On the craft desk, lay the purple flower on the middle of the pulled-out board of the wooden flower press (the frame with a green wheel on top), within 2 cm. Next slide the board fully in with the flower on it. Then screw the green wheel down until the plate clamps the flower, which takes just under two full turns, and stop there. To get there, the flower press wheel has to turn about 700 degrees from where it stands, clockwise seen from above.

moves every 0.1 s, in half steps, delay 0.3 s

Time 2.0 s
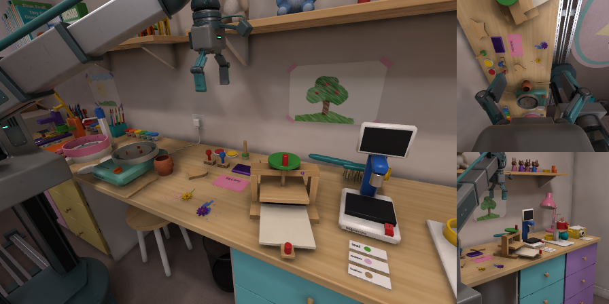C526 R484521384500600500451500413096e461473382

hold
R500504500500498500500
R499510497500494500497
R497522494500484500500
R494536490500474500497
R491550486500464500500
R488560485500456500497
R488566485500452500500
R486568484500450500497
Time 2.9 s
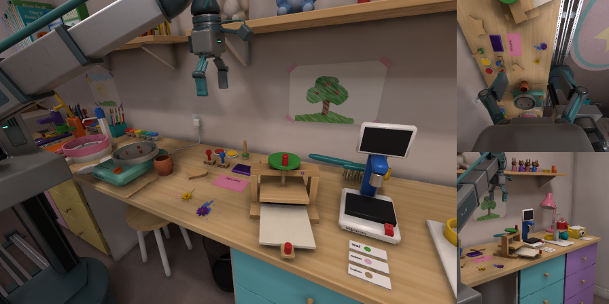C526 R484523384500600500457500410090e460476382

R488568485500450500500
R489568483500450500500
R489568483500450500497
R487568482500450500494
R487568482500450500500
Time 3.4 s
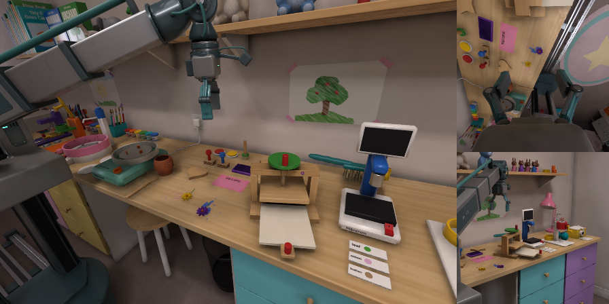C526 R481536381500600500488500401083e457487379

R487568482500450500500
R489568483500450500497
R488566485500450500494
R488566485500450500500
R487564486500450500497
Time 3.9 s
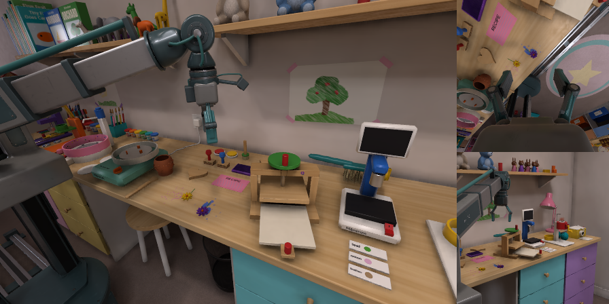C526 R479550377500600500523500403077e455499376

R487564486500450500500
R486562488500450500500
R485560490500452500497
R487558491500452500495
R486554493500452500500
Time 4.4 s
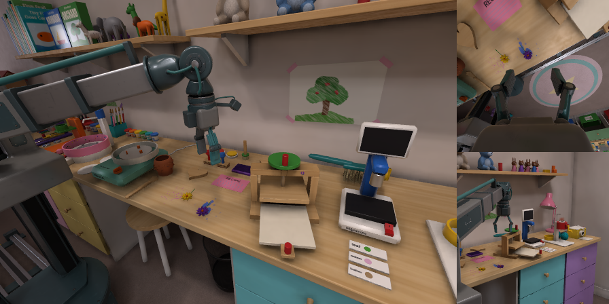C526 R476564374500600500555500417068e452511373

R488550493501454498500
R488542496500462500500
R490534497500472500500
R489540499500484500500
R484552501
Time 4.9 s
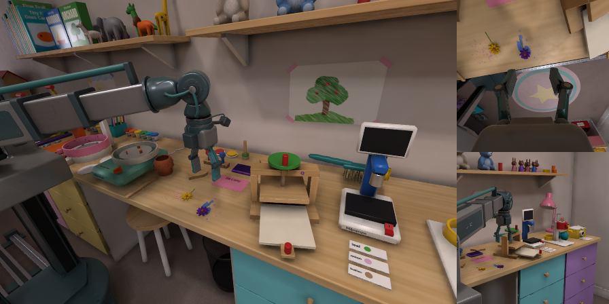C526 R474575372500600500580500440063e449521371

R476572503
R469588508
R468586510
R474568511
R482542509
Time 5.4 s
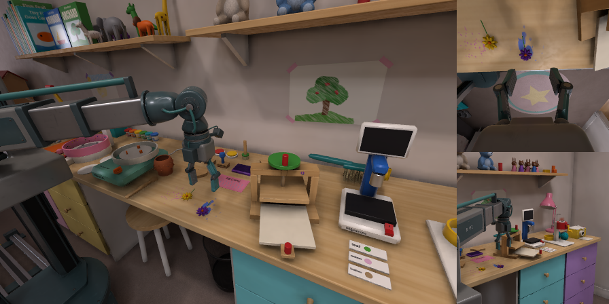C526 R471585372500600500587500451063e446529371

hold
hold
hold
hold
R500508500
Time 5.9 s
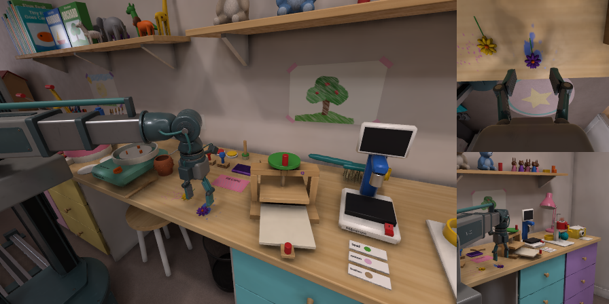C526 R466598374500600500587500451063e441540373

R502516501
R503532504
R504544505
R504546505
R504542505
R501528503
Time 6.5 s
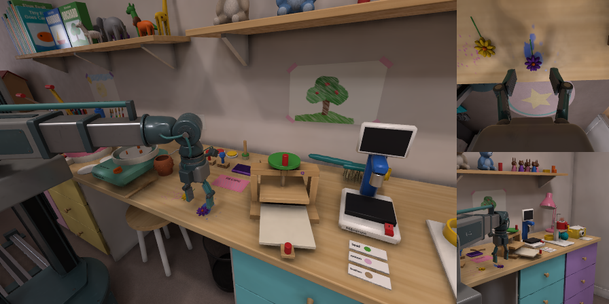C526 R466602374500600500587500451063e441543373

R501516503
R500506500
hold
hold
R500500500500500500475
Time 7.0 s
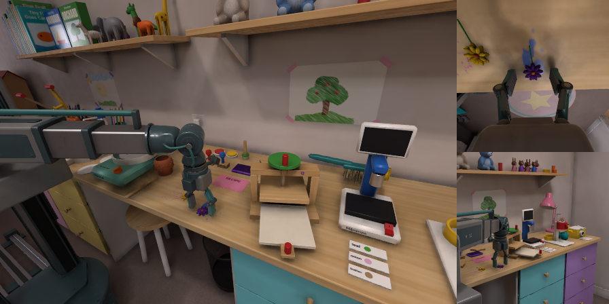C526 R466608375500600500587500451063e442548373

hold
hold
hold
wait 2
R500494500
R500482500
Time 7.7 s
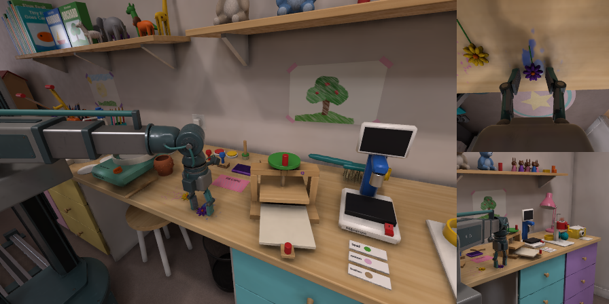C526 R467608375500600500587500451041e442548373

R500458500
R500432500
R500422500
R500430500
R500452500
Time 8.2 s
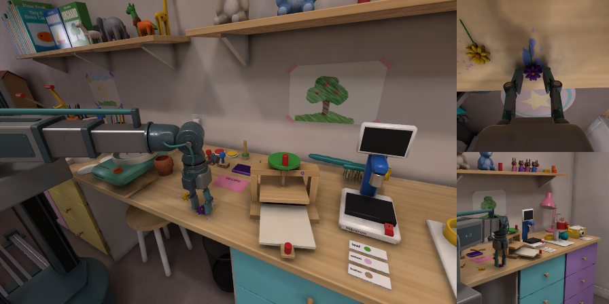C526 R467604375500600500587500451038e442544373

hold
R500490500
hold
hold
R507500490500498500500
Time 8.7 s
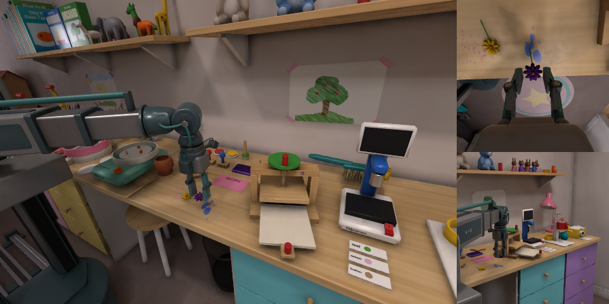C526 R467593375500600500587500451038e442536373

R520500479500496500500
R540500458500492500500
R562500438500488500500
R585500425500484500500
R604500419498482499500
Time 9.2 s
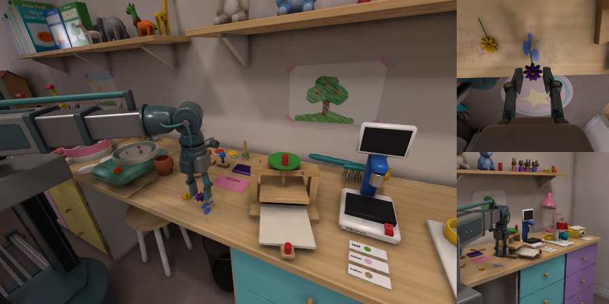C526 R469593372500600500588500452038e444536371

R615500423498480499500
R625500430498480499500
R629500443500478500500
R636500456500478500500
R638502466500476500500
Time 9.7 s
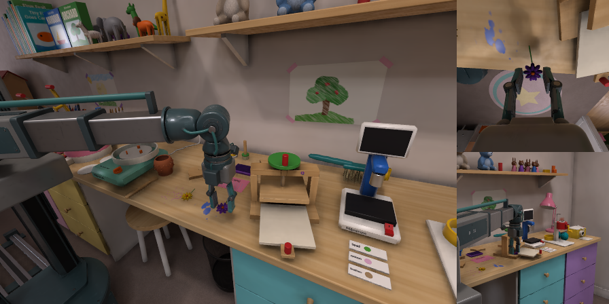C526 R486593358500600500593500462038e459536361

R636504474500478500500
R616516482501480498500
R592528487499484497500
R559540490
R534542495
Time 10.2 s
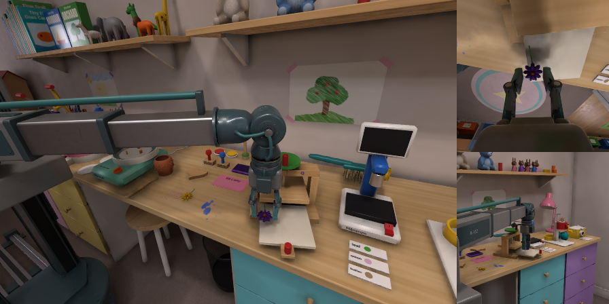C526 R516593350499600500598501478038e491536352

R515532497500498500500
R505520498500500500517
hold
hold
hold
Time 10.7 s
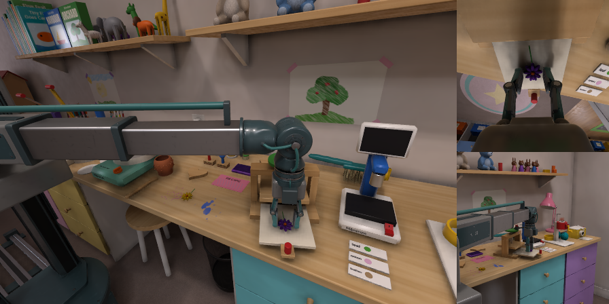C526 R524600349500600500599500483038e499542351

hold
hold
R500498500
R498490495
R498482487
R495478479503500499500
